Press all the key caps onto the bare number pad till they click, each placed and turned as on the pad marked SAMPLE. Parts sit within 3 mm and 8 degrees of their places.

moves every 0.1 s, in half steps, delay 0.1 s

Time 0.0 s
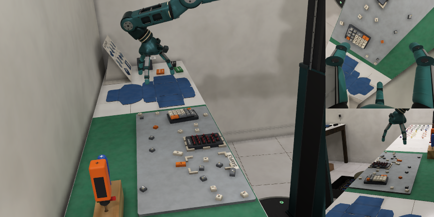C523 R483599577500600500403500475148t500416653i573542653m427542653e527521560

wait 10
R500498500t500506500i495497500m505497500
R500496500t500512500i490494500m510494500
Rt500511500i490494500m510494500
Rt500509500i491495500m509495500
Rt500506500i491495500m509495500
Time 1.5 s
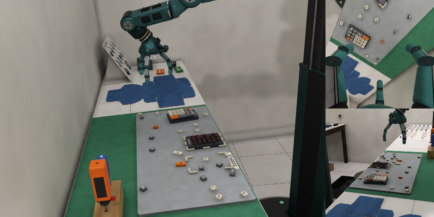C523 R483599578500600500403500475130t500426653i564537653m436537653e527520560

Rt500505500i491495500m509495500
Rt500505500i491495500m509495500
Rt500507500i491495500m509495500
Rt500508500i490495500m510495500
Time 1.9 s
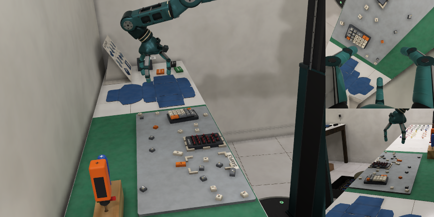C523 R483599578500600500403500475110t500433653i554531653m446531653e527520560

R501502498t500508500i490494500m510494500
R497506497499496502500t500508500i490494500m510494500
R494514492499492502500t500508500i490494495m510494495
R492524487499486502500t500508500i490494490m510494490
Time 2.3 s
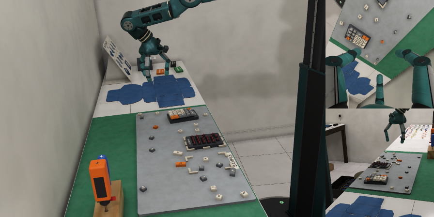C523 R483599577499600500403499474087t500443653i542525653m458525653e527520560

R489534482497480503500t500508500i490494486m510494486
R487540476496476505500t500511495i490494488m510494488e510558482
R488548473498472506500t500512491i491495493m510495493e514568477
R494554468498468506500t500512488i491495497m509495497
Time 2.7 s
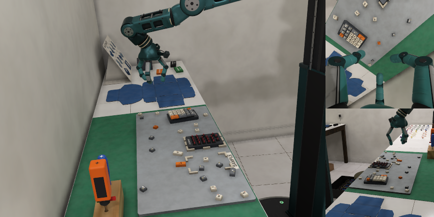C523 R481606574497600498408497462058t500454652i529517640m471517640e529529557

R500556464498464506500t500512488i495497499m505497499
R505558461498462506500t500510492i495497500m505497500
R514558460499460504500t500508496i496498500m504498500
R523556459499458504500t500506499
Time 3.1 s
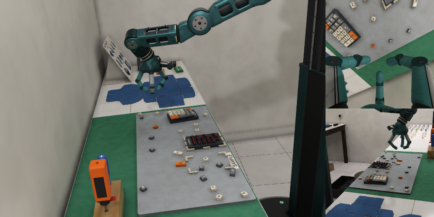C523 R481617566495600495420493440036t500470638i521512637m479512637e534546551

R531554460501456503500t500505500
R540550463501456503500t500504500
R548544466502458501500t500503499i498499499m502499499
R555538470504460499500t500504498i496498497m504497497
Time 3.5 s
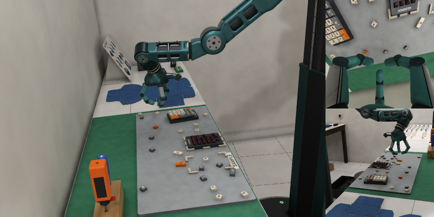C523 R487628558495600494442492419027t500477637i518510637m482510637e545564545

R555530475504462499500t500500499i500500499m500500499
R558524480504464499500t500501501i501501501m499501501
R557518484505468498500t500500501
R553514487505472498500
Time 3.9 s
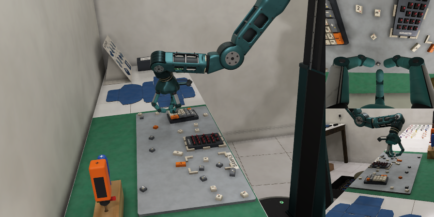C523 R498635553497600495467495406023t500478636i517510635m484510635e560578541

R548510489505476498500
R542506494505480498500
R533504497503484497500
R523502500503488499500
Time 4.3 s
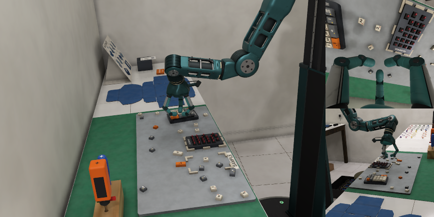C523 R509637551499600499485499401024t500479636i518510637m483510637e572585539

R513502498
hold
hold
R500500500
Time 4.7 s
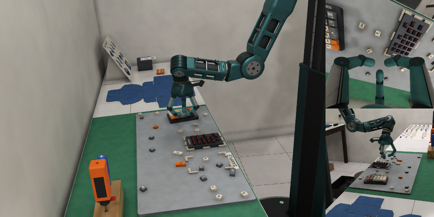C523 R512637551500600500490500400024t500479636i518510637m483510637e576587539

hold
R499502502
R494514513501506498500
R486528527501512498500
R478546539500516500500
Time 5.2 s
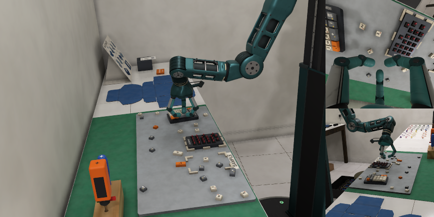C523 R511639552501600500487500401024t500479636i518510637m483510637e575586539

R475560542500518500500
R483556532500514500500
R492540518499508502500
R497522508
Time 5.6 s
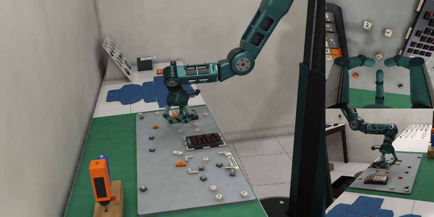C523 R507650559501600500477500403024t500479636i518510637m483510637e568583542

R499508502
R500502500
hold
hold
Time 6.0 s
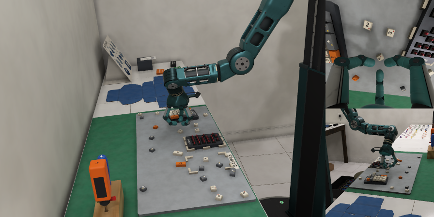C523 R507652560500600500476500403024t500479636i518510637m483510637e568583542

hold
hold
R500520500
R498540499
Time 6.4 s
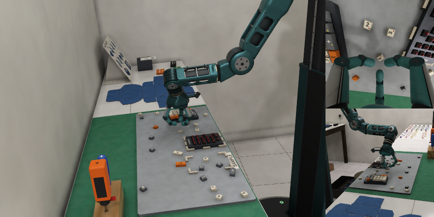C523 R507653560500600500476500403024t500479636i518510637m483510637e568583542

R498544499
R498534499
R500522500
R500510500
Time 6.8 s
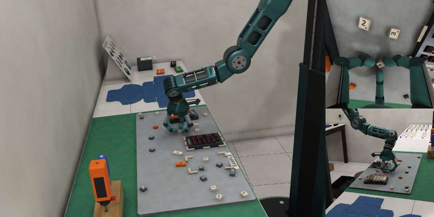C523 R507661560500600500476500403024t500479636i518510637m483510637e565581542

R500504500
hold
hold
Rt500503500i497498500m503498500
Rt500505500i495497500m505497500
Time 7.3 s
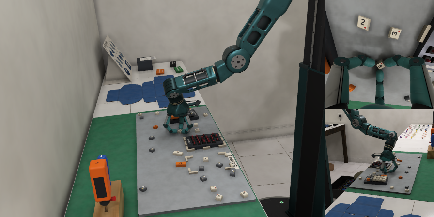C523 R506662560500600500476500403024t500479636i518510637m483510637e564580542

Rt500505500
Rt500504500i495497500m505497500
Rt500500499i498499498m502499498
Rt500502497i496497496m505497496
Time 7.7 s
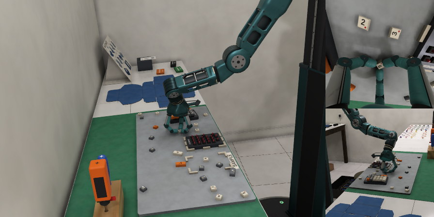C523 R506661560500600500476500403017t500483637i514508638m486508638e564581542

hold
hold
Rt500503498i495497497m505497496
Rt500504498m506496496
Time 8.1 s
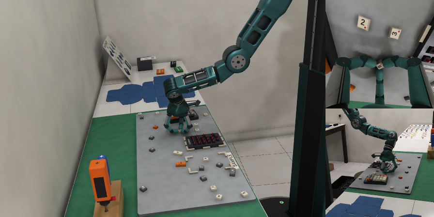C523 R506662560500600500476500403017t500482636i514508636m486508637e564581542

Ri494496496m507496495
R500498500
R503492497500496500500
R507482492500490500500
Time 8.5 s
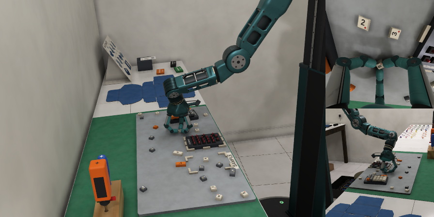C523 R507661560500600500476500403017t500482636i514508636m486508637e564581542

R519470477500476500500
R535460459500460500500
R556456435500440500500
R571456419500426500500
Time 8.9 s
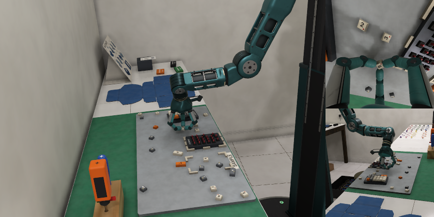C523 R512655554500600500498500400017t500482636i514508636m486508637e574586541

R573468419501424498500
R562482431500430500500
R545496450498448499500
R528506467498466499500
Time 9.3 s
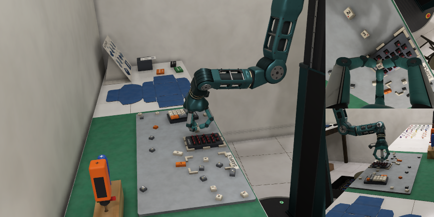C523 R525649539500600501547501412017t500482636i514508636m486508637e595593539

R512508483498482499500
R505506493
hold
R500502500
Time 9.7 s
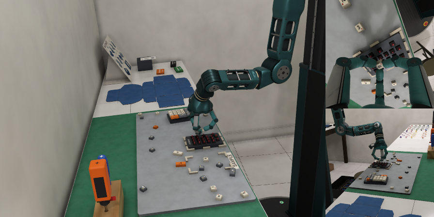C523 R528650535500600500557500418017t500482636i514508636m486508637e601594539

R500502500500500500500
hold
hold
R500510500500498500500
R502520501500496500500i494496496m507495494
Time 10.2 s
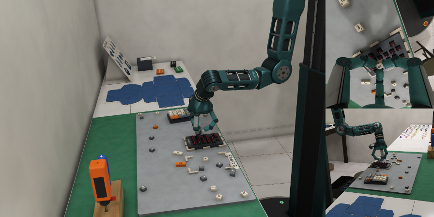C523 R528650535500600500557500418017t500482636i514508636m486508637e601594539

R502528501
R502526501
R500518500
Rt500503498i496497497m505496496
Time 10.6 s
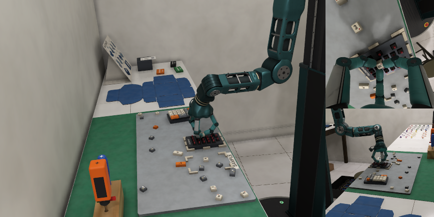C523 R528655535501600500558500419017t500482636i514508636m486508637e601594540

R500502500t500501499i498499499m502499499
Rt500499500i501500500m499500500
Rt500498500i501501500m499501500
Rt500497500i502501500m498501500
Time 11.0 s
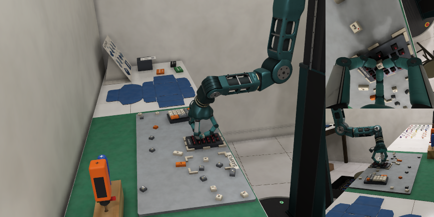C523 R528656535500600500558500419017t500482636i514508636m486508637e601594540

Rt500499500i502501500
R500498500
R500492500
R500484500i501501500m499501500
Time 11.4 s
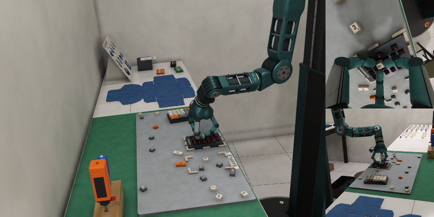C523 R528656536500600500558500419021t500480636i516509636m484509637e601594540

R500484500
R502490501
hold
hold
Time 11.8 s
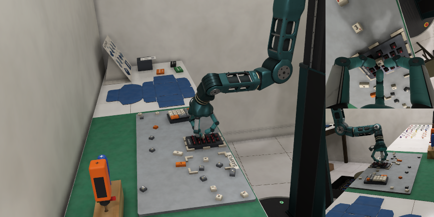C523 R528653536500600500558500419022t500481636i517510636m483510637e602594540

hold
Rt500505500i496498500m505497499
hold
Ri496498500m505497500
Rt500504500i496498500m504498500
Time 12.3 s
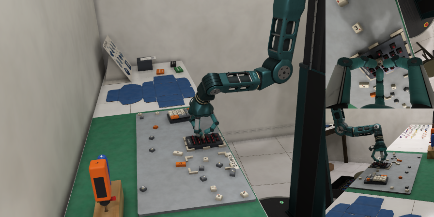C523 R528653536500600500558500419015t500485636i514508636m487508636e602594540

Ri496498500m504498500
Rt500504501i496498500
Rt500500499i498499499m502499499
Rt500503498i495497497m505497497
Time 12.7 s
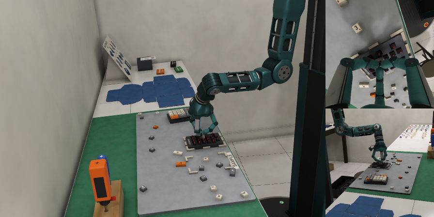C523 R528653536500600500558500419006t500489636i510506636m490505636e602594540

Rt500501500i499499500m501500500
R500502500t500503500i497498499m503499499
R500504500t500503498i496498497m504498497
R500504500t500500501i501500501m499501501
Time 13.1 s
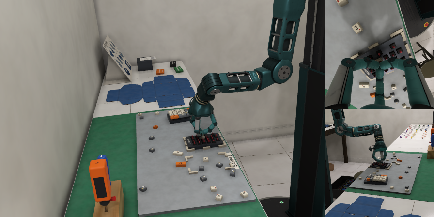C523 R528654536500600500558500419001t500491636i508505635m493504635e602594540

R500508500t500499501
R500512500
R500514500
R500516500
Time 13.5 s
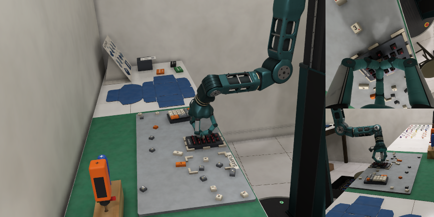C523 R528655536500600500558500419002t500490636i508505636m492505636e602594540

R500516500t500499501
hold
Rt500499502m499501502
R500514500i501500502
Rt500498503m498501503
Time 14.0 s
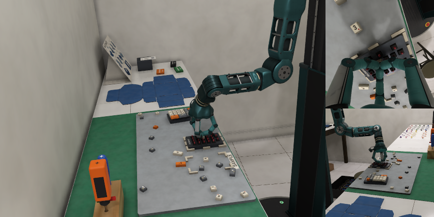C523 R528655536500600500558500419002t500491635i509505635m492505635e601594540

hold
Ri501501503
hold
Rt500498504m498501504
R493506495501496498500t500497504
R485492488501492498500t500495504i503502503m496502504
R464480475498484499500t500489503i509505502m490506503
R442472461500474500500t500485501i511506500m488507500
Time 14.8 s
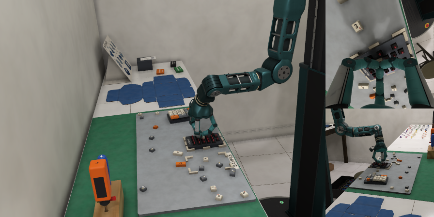C523 R527655535500600500560500420005t500489638i510506638m491505638e601594539

R427474447500466500500t500492498i508504499m493504498
R417480439500462500500t500498498i503502499
R419490440500462500500t500502498
R427500447499466502500i500500499
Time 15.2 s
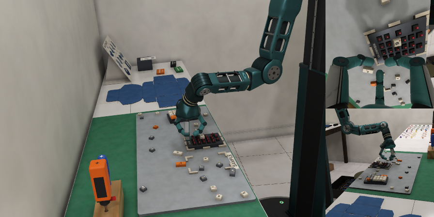C523 R513650525501600500576500435027t500477638i519511637m481511637e589591535

R448510461499474502500
R466514476499484502500
R485512488498492499500
R495508496498496499500
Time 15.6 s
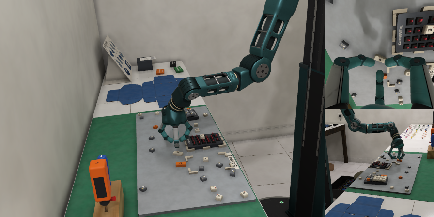C523 R501651516500600501587500451026t500479637i519511636m481511637e578587530

hold
hold
hold
hold
hold
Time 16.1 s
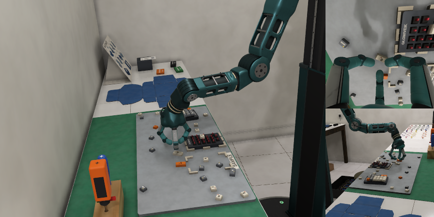C523 R501652516501600500588499453026t500479637i519511636m481511637e577587530

R500522500499496502500
R499542497499492502500
R499544497
R498532499
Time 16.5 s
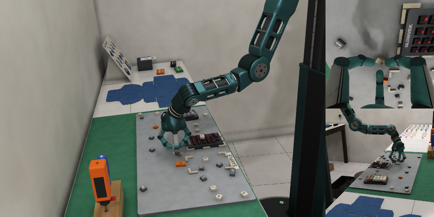C523 R501658515500600500590500456026t500479637i519511636m481511637e577587530

R500522500
R500512500
R500504500
hold
